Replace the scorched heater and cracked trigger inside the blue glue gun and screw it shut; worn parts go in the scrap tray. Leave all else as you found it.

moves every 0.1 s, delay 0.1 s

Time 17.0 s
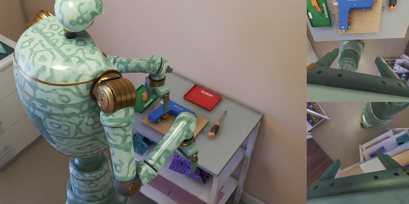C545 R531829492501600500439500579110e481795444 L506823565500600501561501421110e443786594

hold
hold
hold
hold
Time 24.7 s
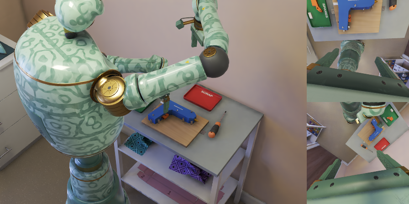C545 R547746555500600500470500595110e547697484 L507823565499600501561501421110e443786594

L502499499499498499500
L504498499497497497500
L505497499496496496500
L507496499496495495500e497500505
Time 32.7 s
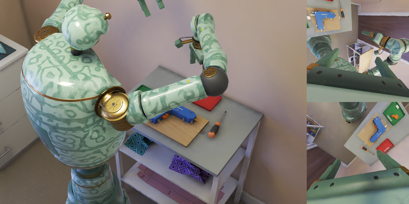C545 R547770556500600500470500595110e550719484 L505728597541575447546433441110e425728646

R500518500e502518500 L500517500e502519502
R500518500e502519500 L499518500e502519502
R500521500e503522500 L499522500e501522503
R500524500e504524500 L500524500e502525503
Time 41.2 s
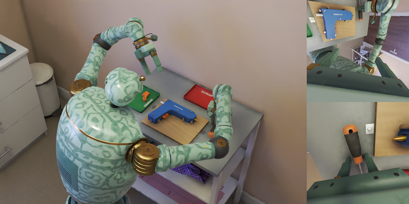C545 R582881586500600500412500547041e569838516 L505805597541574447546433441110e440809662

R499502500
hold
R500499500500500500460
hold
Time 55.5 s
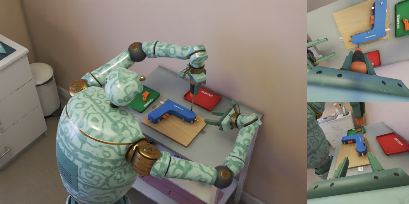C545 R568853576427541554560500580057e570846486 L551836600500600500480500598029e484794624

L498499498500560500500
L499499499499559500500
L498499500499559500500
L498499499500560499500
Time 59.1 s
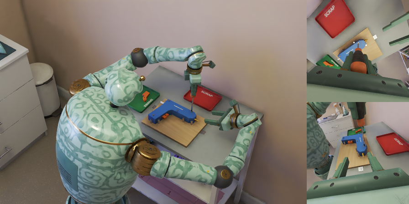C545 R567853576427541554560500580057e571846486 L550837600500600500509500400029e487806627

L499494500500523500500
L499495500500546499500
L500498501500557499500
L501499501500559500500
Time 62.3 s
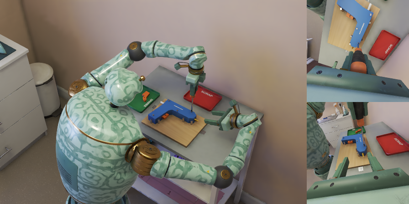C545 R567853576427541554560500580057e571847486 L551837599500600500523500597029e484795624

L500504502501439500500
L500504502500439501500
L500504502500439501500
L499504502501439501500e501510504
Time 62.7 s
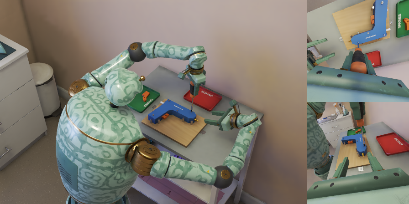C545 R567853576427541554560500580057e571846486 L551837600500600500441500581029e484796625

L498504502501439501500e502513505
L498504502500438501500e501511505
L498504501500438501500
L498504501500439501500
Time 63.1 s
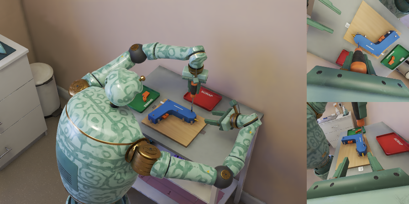C545 R567853576427541554560500580057e571847486 L551837600500600500400500507029e485800626

L498504500500439501500
L498504500500439501500
L498504500500438501500
L499504500500438501500
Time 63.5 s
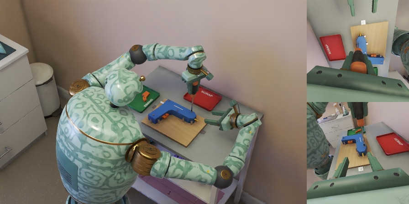C545 R567853576427541554560500580057e571847486 L550837600500600500430501429029e485802627

L499504500500439501500e504515501
L499504499500443501500
L499504500500462500500
hold
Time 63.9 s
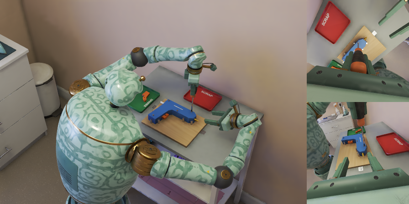C545 R567853576427541554560500580057e571847486 L550837600500600501503501400029e487806627

hold
L500504500
L500503500
L500499500
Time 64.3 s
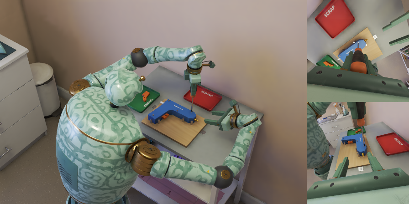C545 R567853576427541554560500580057e571847486 L549837600500600500509500400029e487806627

L500494500500503501500
L500493500500523500500
R499499499 L500496500500545499500
L500499501500557499500
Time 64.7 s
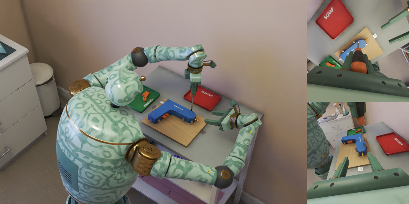C545 R568853576427541554560500580057e571847486 L550835600500600500486500401029e486803626

L500499501500559500500
L501499501500559500500
L501499500500560500500
L501499500500560499500
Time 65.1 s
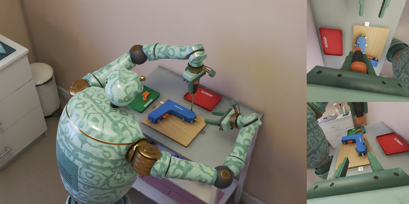C545 R568853576427541554560500580057e571847486 L550835601500600500416500445029e485799625

L501499499500560499500
L500499499500560500500
L500499499500560500500
L501499498500560499500e499498499
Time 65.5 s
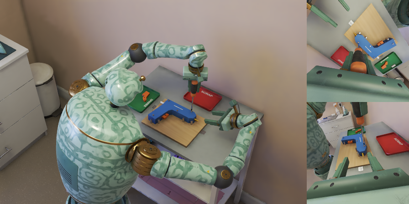C545 R568853576427541554560500580057e571847486 L551835600500600501404499528029e484796624

L501499498499559499500
L500499498499559500500
L499499498500560500500
L499499498500560499500
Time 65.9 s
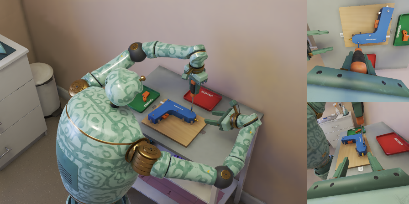C545 R568853576427541554560500580057e571847486 L551835600500600500459500591029e484794623

L499499498500560499500
L498499499500560500500
L498499499500560500500
L498500499499560500500
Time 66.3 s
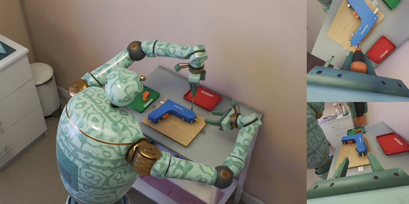C545 R568853576427541554560500580057e571847486 L551835599500600501543500590029e483792623

L498500499499560500500
L498500499500560500500
L498502500500556499500
L498505500500535500500
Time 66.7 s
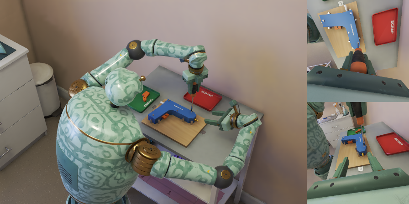C545 R568853576427541554560500580057e571847486 L550836599500600501597500525029e482791623

L499507500500510500500
L500505500500478500500e503507503
L501504500500454500500e503509504
L501504501500442501500
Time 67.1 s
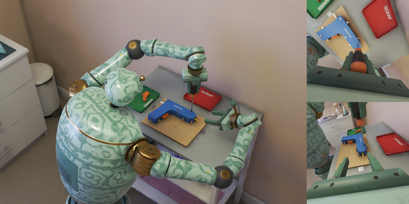C545 R567853576427541554560500580057e571847486 L550837599500600501596500526029e483792624

L501504500500439500500
L501504500501439500500
L501504501500439501500
L501504502500439501500
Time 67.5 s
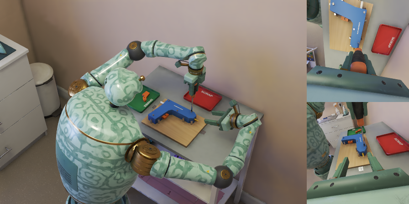C545 R567853576427541554560500580057e570846486 L551837599500600500544500590029e484794624

L500504502500439501500
L500504502501439501500
L500504502501438501500
L499504502501438501500e502511504
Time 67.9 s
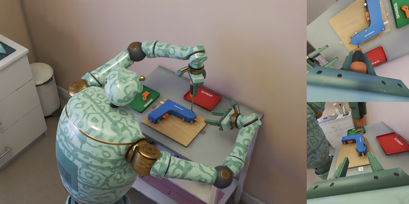C545 R567853576427541554560500580057e570846486 L551837600500600500460500592029e484795624

L499504502501439501500
L499504502500439501500
L498504501500439501500
L498504501501439501500
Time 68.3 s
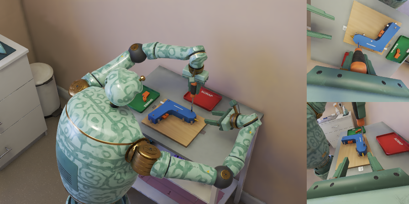C545 R567853576427541554560500580057e571846486 L551837600500600500404500529029e485798626

L498504501501438501500
L498504501500438501500
L498504500500439501500
L498504500500439501500
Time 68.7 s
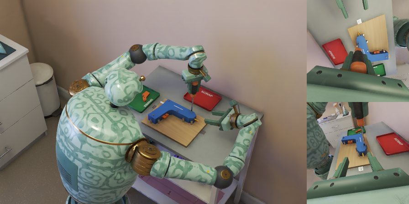C545 R567853576427541554560500580057e570846486 L550837600500600500416500445029e485801626

L498504499500439501500e504514502
L498504499500438501500
L499504499500442500500
L499504500500463500500
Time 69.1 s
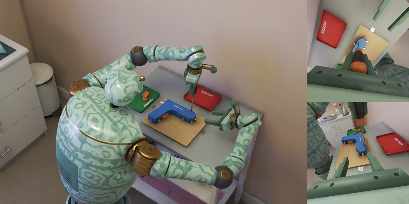C545 R567853576427541554560500580057e570846486 L550837600500600501487501401029e486805627

L500504500500485500500
hold
hold
L500499500
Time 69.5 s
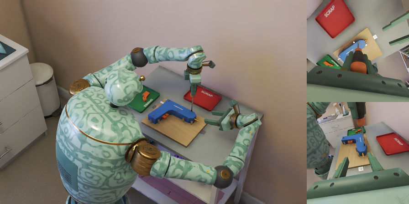C545 R567853576427541554560500580057e570846486 L549837600500600500509500400029e486805627

L500494500500503500500
L500493501500523500500
L500495501500545500500
L500499501500557500500
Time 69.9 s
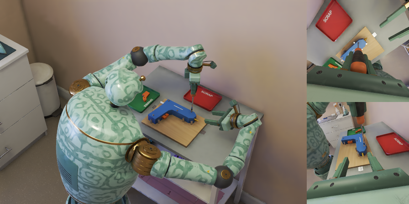C545 R567853576427541554560500580057e571846486 L550835600500600500477500403029e486802626

L501500501500560499500
L500499500500560499500
L500498500500559500500
L501499499500559500500
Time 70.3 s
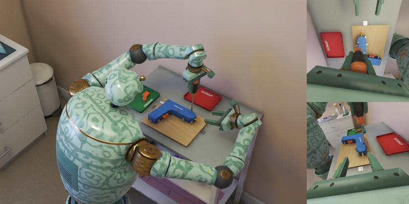C545 R567853576427541554560500580057e570846486 L550835601500600500411500455029e485799626

L501499499500560500500e500496497
L501500499500560499500
L501499499500560499500
L500499499500560500500
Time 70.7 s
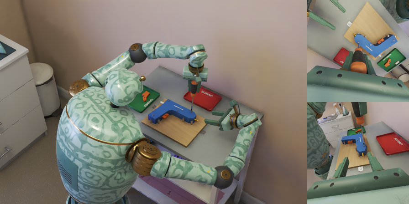C545 R568854576427541554560500580057e571847486 L551835600500600501408500538029e484797625

L500499498500560500500
L500499498499560500500
L499499498499559500500
L499499498500559499500
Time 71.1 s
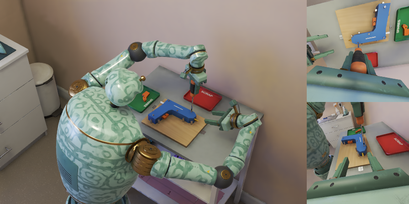C545 R568853576427541554560500580057e571847486 L551835600499600500469500595029e484794623

L499499498500560499500
L499499499500560500500
L498500499499560500500
L498499499499560500500
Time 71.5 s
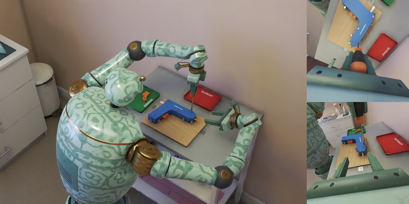C545 R568853576427541554560500580057e571847486 L551835599500600500553500585029e483792623

L497499499500560499500
L498500499500560499500e498499502
L498502500500556500500
L498506500500536501500
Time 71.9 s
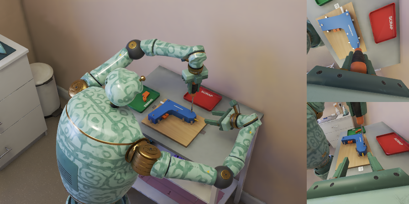C545 R567854576427541554560500580057e571847486 L550836599500600500599500517029e482791623

L499507499500510500500
L500505500500478500500
L501504500500454500500
L502504500500442501500
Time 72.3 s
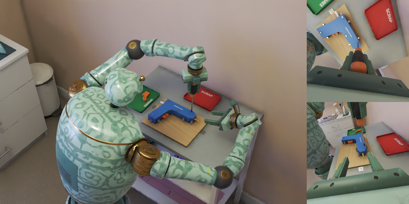C545 R567853576427541554560500580057e571847486 L550837599500600500593500536029e483792624

L502504500500439501500
L501504501500438500500e504509504
L501504501500439500500
L501504502500439501500
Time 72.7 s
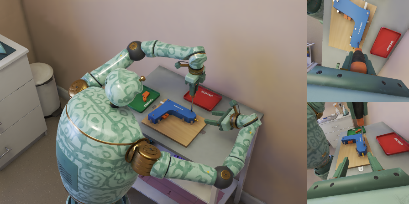C545 R567854576427541554560500580057e571847486 L551837599500600500534500594029e484794624

L500504502500439501500
L500504501501439501500
L499504502501439501500
L499504502501438501500
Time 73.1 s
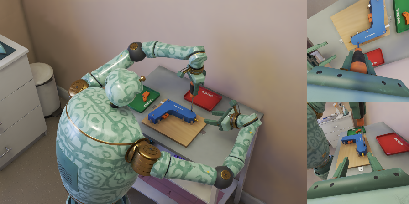C545 R567853576427541554560500580057e571847486 L551837600500600500450500587029e484795624

L499504502500438501500e502510504
L499504502500439501500e502511504
L498504501500439501500e502510504
L498504501500439501500e501509504
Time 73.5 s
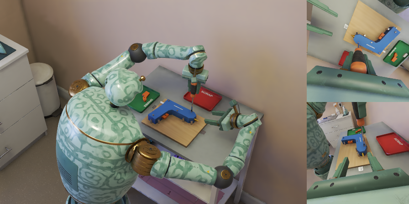C545 R567853576427541554560500580057e571846486 L551837600500600500402500518029e485798626

L498504501500439501500e503510503
L498504500500439501500
L498504500500438501500
L498504500500438501500
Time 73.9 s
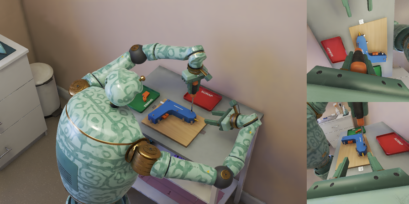C545 R567853576427541554560500580057e571847486 L550837600500600501423501437029e485801627

L499504500500439501500
L499504499500439501500
L499504499500442501500
L499504500500462500500
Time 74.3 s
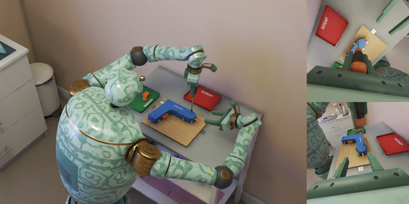C545 R567853576427541554560500580057e571847486 L550837600500600501496501400029e486804627

hold
hold
L500504500
L500503500
L500499500
